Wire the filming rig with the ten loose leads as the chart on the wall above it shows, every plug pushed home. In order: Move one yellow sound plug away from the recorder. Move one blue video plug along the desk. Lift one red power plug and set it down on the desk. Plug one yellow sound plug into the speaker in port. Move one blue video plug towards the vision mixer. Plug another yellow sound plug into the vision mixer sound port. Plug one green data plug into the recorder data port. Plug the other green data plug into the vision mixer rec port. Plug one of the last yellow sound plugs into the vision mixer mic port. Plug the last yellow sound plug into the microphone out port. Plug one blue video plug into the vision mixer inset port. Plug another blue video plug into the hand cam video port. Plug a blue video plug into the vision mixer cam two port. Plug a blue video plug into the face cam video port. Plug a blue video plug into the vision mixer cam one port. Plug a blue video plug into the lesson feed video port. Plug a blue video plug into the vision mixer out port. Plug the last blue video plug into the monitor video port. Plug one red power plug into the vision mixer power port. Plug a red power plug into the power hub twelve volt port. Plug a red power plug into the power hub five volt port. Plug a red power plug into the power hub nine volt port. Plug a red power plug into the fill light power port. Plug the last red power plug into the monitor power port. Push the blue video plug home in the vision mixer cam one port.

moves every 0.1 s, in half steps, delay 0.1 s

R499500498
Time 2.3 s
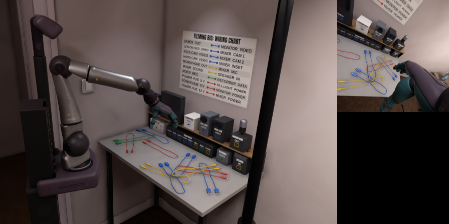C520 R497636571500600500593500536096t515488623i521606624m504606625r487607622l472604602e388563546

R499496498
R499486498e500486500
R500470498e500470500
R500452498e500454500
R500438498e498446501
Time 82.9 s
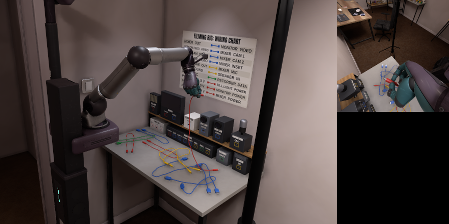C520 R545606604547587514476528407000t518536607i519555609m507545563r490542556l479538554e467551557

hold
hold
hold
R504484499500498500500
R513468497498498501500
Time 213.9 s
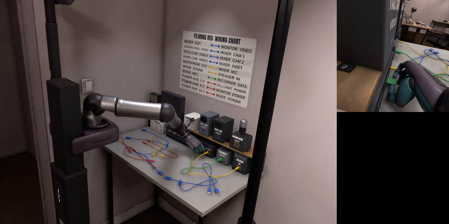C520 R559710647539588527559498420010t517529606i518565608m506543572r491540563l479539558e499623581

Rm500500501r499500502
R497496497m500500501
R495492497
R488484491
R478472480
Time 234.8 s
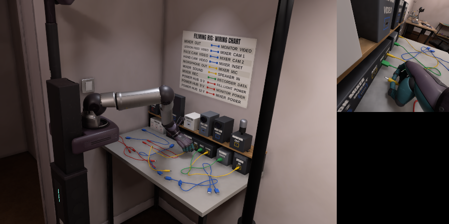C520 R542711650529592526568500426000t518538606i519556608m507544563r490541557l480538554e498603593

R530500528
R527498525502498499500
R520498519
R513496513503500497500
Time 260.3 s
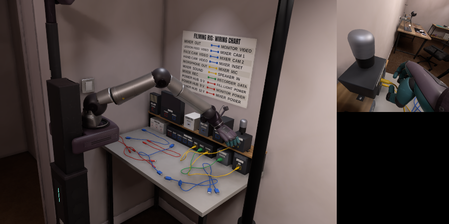C520 R594673598533591525560500420011t517529607i517565608m506544574r491540566l479539559e491576579

R346496423
R333510426500496500500
R332520446500494502500
R335530478500492502500
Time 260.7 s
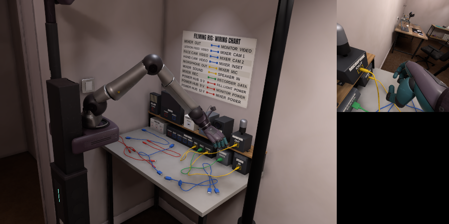C520 R570671586533591525562499422011t517529607i517565608m506544574r491540566l479539559e478557575

R347538522501488502500
R357546565501486502500e493492496
R368552600502484500500e509510512
R373556620500484500500e524524530
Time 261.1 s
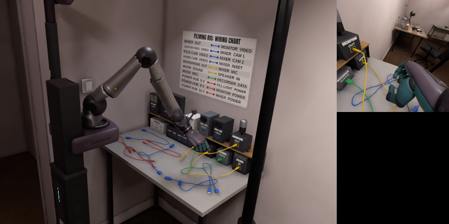C520 R549676587531591527566500425011t517529607i517565608m506544574r491540566l479539559e474554574

R377558629500484500500
R379558632500484500500
R377558631502484500500
R376558633502482500500
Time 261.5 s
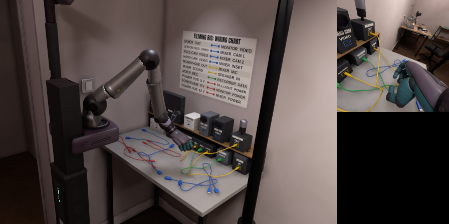C520 R530685606529591529572499430011t517529607i517565608m506544574r491540566l479539559e479558580

R378558634500482500500e537568597
R383558633500482500500
R398556638500484500500
R421552644500486500500
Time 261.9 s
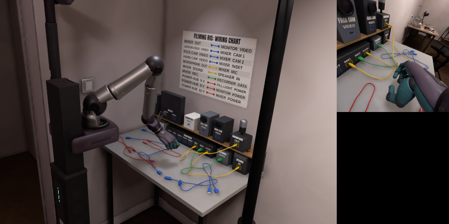C520 R511695627526591532578500437011t517529607i517565608m506544574r491540566l479539559e484568595

R455544648500488500500
R488536647500490500500
R509528627500492500500e495550565
R516518600502494500500
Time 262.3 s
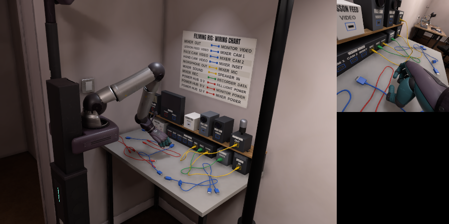C520 R502702650524591533582499443011t517529607i517565608m506544574r491540566l479539559e485578612

R514512565
R508504535
R505500515500498500500
hold
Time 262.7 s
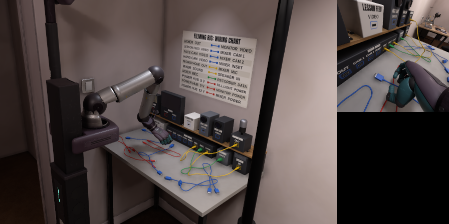C520 R504705663523591534583500445011t517529607i517565608m506544574r491540566l479539559e484583618

hold
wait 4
R501500496
hold
hold
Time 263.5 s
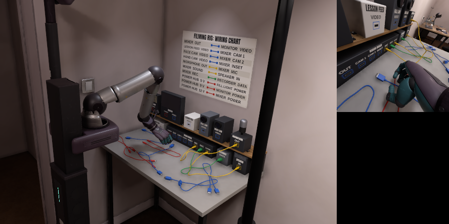C520 R505705664522591534584500446011t517529607i517565608m506544574r491540566l479539559e484583618

R501498496
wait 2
R505504503500502500500t499495500i499505500
R514510509500506500500
R528522519502512500500
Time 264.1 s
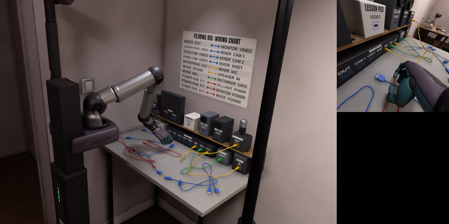C520 R505705664523591534584500445015t517526607i517568608m506544574r491540566l479539559e484583618

R541532526502516500500t500499500i500501500
R545540527500518500500
R539542526500516500500
R527540517
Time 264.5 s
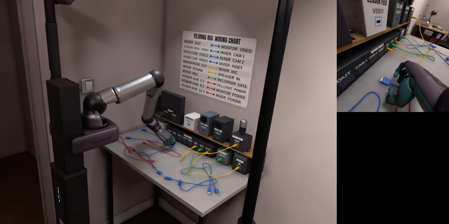C520 R511710668525591532579500439018t517524607i517570608m506544574r491540566l479539559e485589620

R514536509
R507528504
R502520500
hold
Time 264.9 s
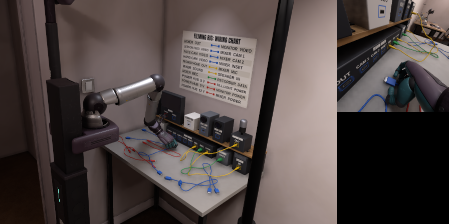C520 R514716670526591531577500436018t517524607i517570608m506544574r491540566l479539559e486595623

R500504498
hold
hold
Rt501505500i501495500
hold
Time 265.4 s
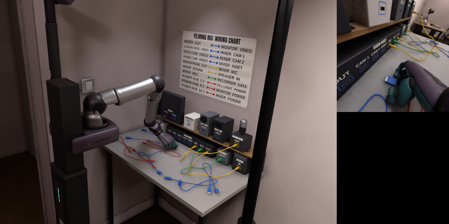C520 R514717670526591531577500436018t517524607i517570608m506544574r491540566l479539559e486597623

Ri501495500
Ri500495500
Rt500501500i500495500
Rt500501500i500495500
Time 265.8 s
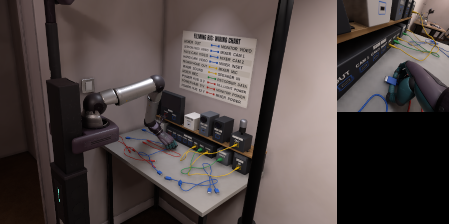C520 R514717670526591531577500436009t518529607i518564608m506544574r491540566l479539559e486597623

Rt500503500i500499500
R499500498t501509495i502490494m500500499r499500499l500500499
R499502498t502520489i504481487m500500497r500500497l501501498
Rt503527483i506474480l501501497
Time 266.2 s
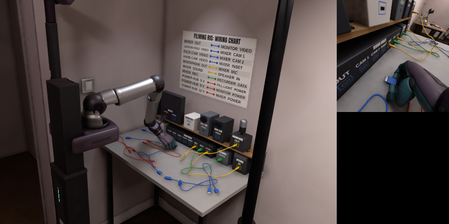C520 R514717670526591531577500436007t518531606i518562608m506543573r490540565l478539559e486597623

Rm500500497r500500497
R500502498t503528482i506473480m500500497r500500497l500500498
Rm500500497l500500498
Ri506472479m500500497r500500497l500500498
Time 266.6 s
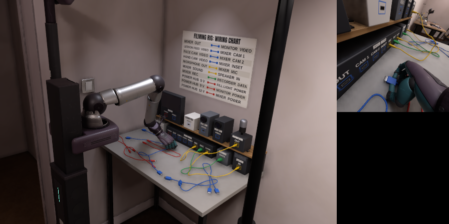C520 R514717670526591531577500436006t518531607i518562608m506544569r490540561l479540555e486597623

hold
Rm500500497r500501497l500501498
hold
Rm500500497l500501498
Rm500501498r499501498l500501498
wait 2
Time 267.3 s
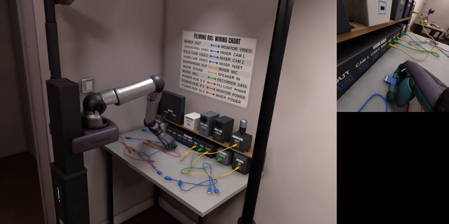C520 R514717670526591531577500436006t518532607i518562608m506544564r490541557l478541551e486597623

Rt503527481m500501499l502496503
Rr500501500
hold
hold
hold
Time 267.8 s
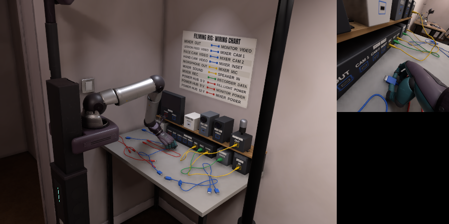C520 R514717670526591531577500436007t519532607i518562608m506545563r490542557l479538554e486597623

hold
hold
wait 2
R499496498
R499486496
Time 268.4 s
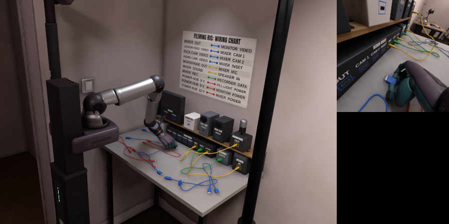C520 R514717670526591531577500436007t520532607i518562608m506545563r490542557l480538554e486597623

R501466488502502500500
R504446474502504500500
R517436455501506502500
R531440437501508504500
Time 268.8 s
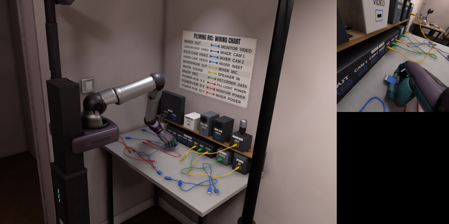C520 R515712668526591531576500435007t520532607i518562608m506545563r490542557l480538554e486593622

R556462435501508506500
R575488442501510506500
R582512464501508504500
R580526484501508502500
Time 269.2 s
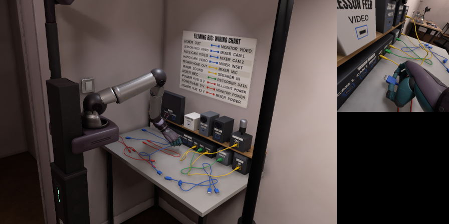C520 R523707659525592531573503432007t520532607i518562608m506545563r490542557l480538554e488586613

R560526500
R539520507
hold
hold
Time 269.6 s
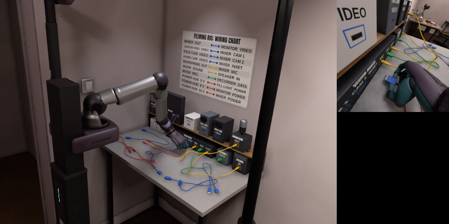C520 R533711658525592530571504430007t520532607i518562608m506545563r490542557l480538554e490590611

hold
hold
hold
R507498506500498500500
R515498514498498500500
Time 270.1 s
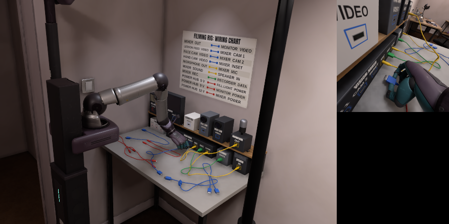C520 R533711659525592530571504430007t520532607i518562608m506545563r490542557l480538554e490591612

R525498524497496497500
R530498532497496497500
R530496532499498496500
R525496524
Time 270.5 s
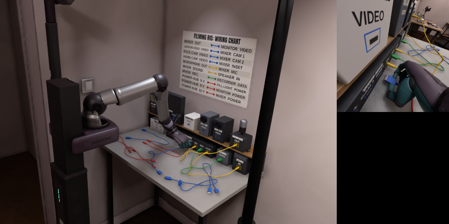C520 R537711662526592529572502431007t520532607i518562608m506545563r490542557l480538554e490593613

R517496516501502494500
R510498511503504495500
hold
hold
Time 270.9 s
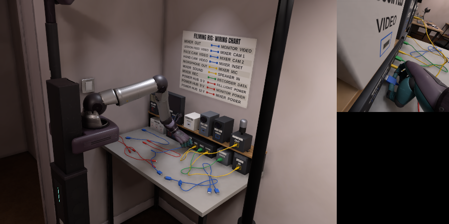C520 R539711665528591530572501430007t519532607i518562608m506545563r490542557l480538554e490595615

hold
R503494503
hold
hold
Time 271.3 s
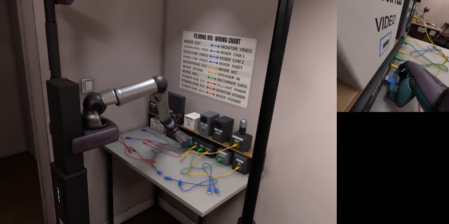C520 R540711665529591530571501430007t519532607i518562609m506545563r490542557l480538554e489595616

hold
hold
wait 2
R500498498498498501500
R497500495495496503500
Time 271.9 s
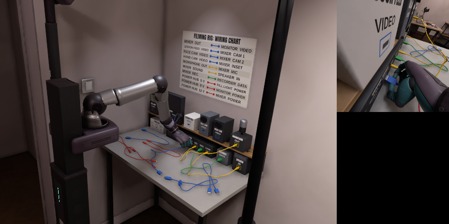C520 R540711665529591530571501430007t519532607i518562609m506545563r490542557l480538554e489595616

R499502494
R501502494
R503502495
R505500497
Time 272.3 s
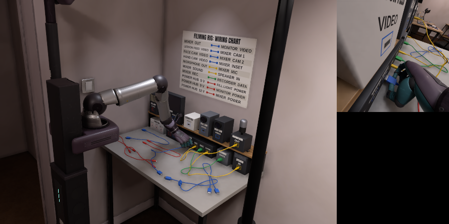C520 R540711665527592529572500431007t519532607i518562609m506545563r490542557l480538554e490595615

R502496499
R502494500
R498492501
R495494505
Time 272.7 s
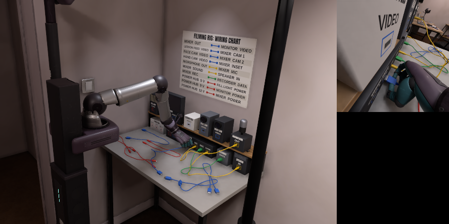C520 R540711664527592529572500431007t519532607i518562609m506545563r490542557l480538554e490595615

R494498507
R494502507
R497504503
R500506500
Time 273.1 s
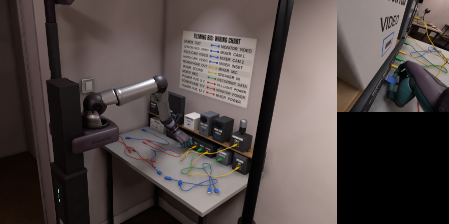C520 R540711665527592529572500431006t520532607i518562609m506545563r490542557l480538554e489595616

R503504497
R503500495
R503496497
R500494500
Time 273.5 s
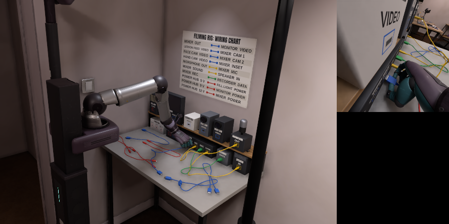C520 R540712665527592529572500431006t520532607i518562609m506545563r490542557l480538554e490596616

R501492504502504499500
R501492506505506495500e502506500
hold
hold
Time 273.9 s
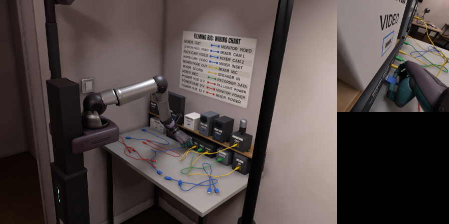C520 R540711665528592529571501430006t520533607i518562609m506545563r490542557l480538554e490595616

hold
hold
hold
R503494505503506497500
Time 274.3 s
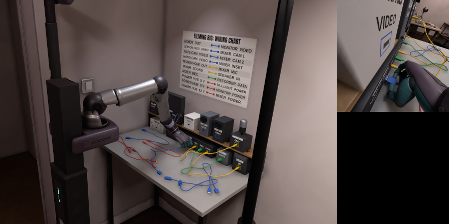C520 R540711665529591530570500429006t519532607i518562609m506545563r490542557l480538554e490596615

R504492507506514493500
R507490512508518492500
R511488515508520492500
R514488518508518494500
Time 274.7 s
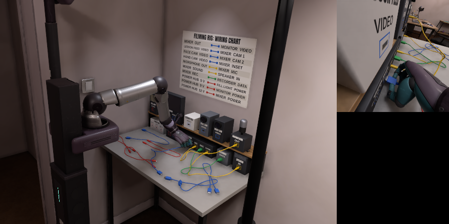C520 R540711665534589530566500424007t518533607i518563609m506545563r490542557l480538554e490597616

R514488518
R512490517502508499500
R513488515
hold
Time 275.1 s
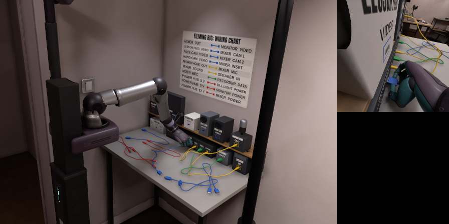C520 R541710667537588529560501420006t515533606i518563609m506545563r490542557l480538554e489598618

R508492510
hold
hold
hold
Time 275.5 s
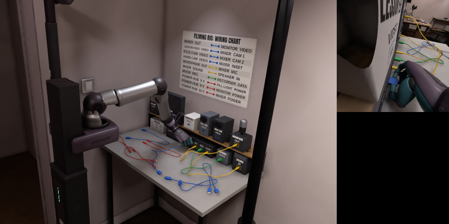C520 R542710667537588529559501419006t515533606i518564609m506545563r490542557l480538554e489599618

R504494507
R506494510
hold
hold
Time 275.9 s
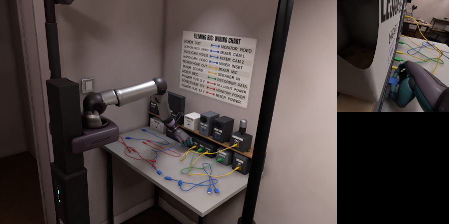C520 R542710667537588529559501419006t515533606i518564609m506545563r490542557l480538554e489599618

R501496502
R499498498
R495500495500500500500
R495500495
